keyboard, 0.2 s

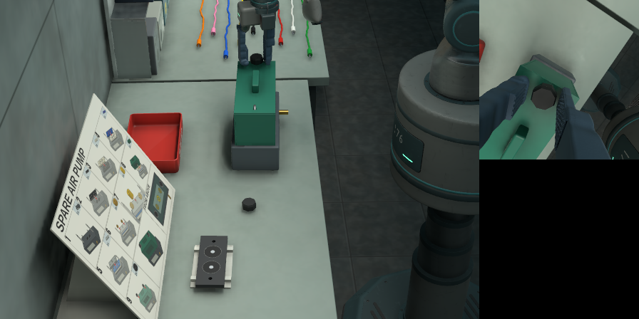R 36 967 1685, 0 100 1, 98 0 21, 41. Camera 1146, -1 60 80, 100 2 0

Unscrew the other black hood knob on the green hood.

> s8 e25
